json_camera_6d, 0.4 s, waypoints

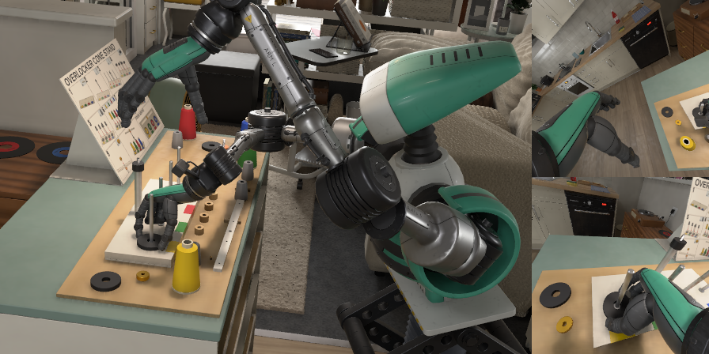R -240 125 1385, -33 94 7, -79 -32 52, 36, tips 17 9 124, 15 76 125, 7 45 62, -10 43 56, -22 41 51. L -160 -96 1057, -8 90 43, 99 1 17, 96, tips 15 12 123, 21 -106 124, 4 -106 125, -13 -107 122, -28 -104 102. Base. Camera 1627, 8 -90 -43
{"right": {"position": [-0.240, 0.125, 1.385], "rotation": [-0.512, -0.117, -0.851, -0.793, -0.316, 0.521], "gripper": 0.036, "thumb": [0.017, 0.009, 0.124], "index": [0.015, 0.076, 0.125], "middle": [0.007, 0.045, 0.062], "ring": [-0.010, 0.043, 0.056], "little": [-0.022, 0.041, 0.051]}, "left": {"position": [-0.160, -0.096, 1.057], "rotation": [-0.149, -0.435, 0.888, 0.986, 0.005, 0.168], "gripper": 0.096, "thumb": [0.015, 0.012, 0.123], "index": [0.021, -0.106, 0.124], "middle": [0.004, -0.106, 0.125], "ring": [-0.013, -0.107, 0.122], "little": [-0.028, -0.104, 0.102]}, "base": [0.000, 0.000, 0.000]}

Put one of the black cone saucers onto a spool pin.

{"right": {"position": [-0.240, 0.125, 1.386], "rotation": [-0.512, -0.117, -0.851, -0.793, -0.317, 0.521], "gripper": 0.037, "thumb": [0.017, 0.008, 0.124], "index": [0.015, 0.077, 0.125], "middle": [0.007, 0.045, 0.062], "ring": [-0.010, 0.044, 0.055], "little": [-0.021, 0.041, 0.051]}, "left": {"position": [-0.160, -0.096, 1.057], "rotation": [-0.149, -0.435, 0.888, 0.986, 0.005, 0.168], "gripper": 0.096, "thumb": [0.015, 0.012, 0.123], "index": [0.021, -0.106, 0.124], "middle": [0.004, -0.106, 0.125], "ring": [-0.013, -0.107, 0.122], "little": [-0.028, -0.104, 0.102]}, "base": [0.000, 0.000, 0.000]}
